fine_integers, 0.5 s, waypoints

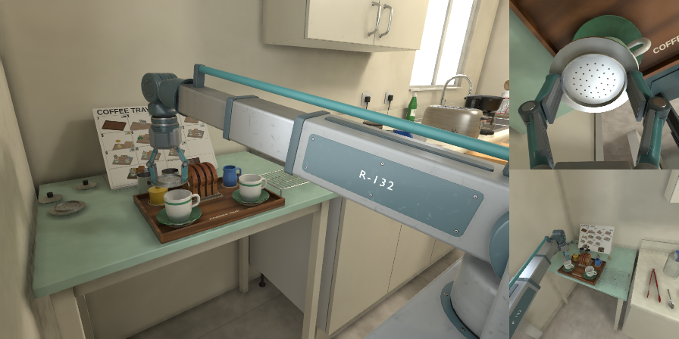R 727 201 131, 0 0 -100, -52 -85 0, 66. Base. Camera 20 427 398, 77 -55 -33, -58 -82 1
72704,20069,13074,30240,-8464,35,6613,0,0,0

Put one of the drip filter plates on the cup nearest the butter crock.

70454,18965,12074,30236,-8368,-53,5472,-3,-43,0
